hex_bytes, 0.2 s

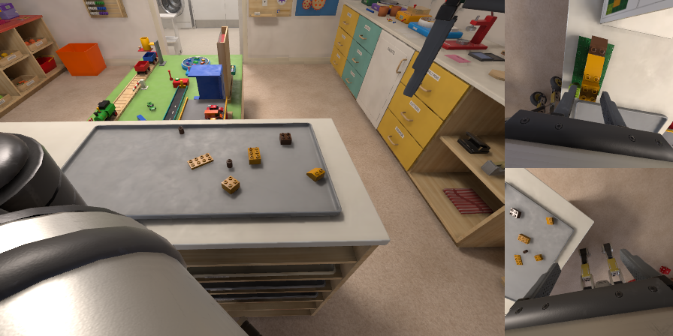R 228 112 202, 0 100 0, 76 0 -65, 110. L -588 298 271, 0 100 -1, 1 1 100, 44. Base. Head 40 46. Camera 429, 0 72 70, 100 0 0

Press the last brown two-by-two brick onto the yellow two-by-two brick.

80080080080080080000071185970380080080091A800800800800800
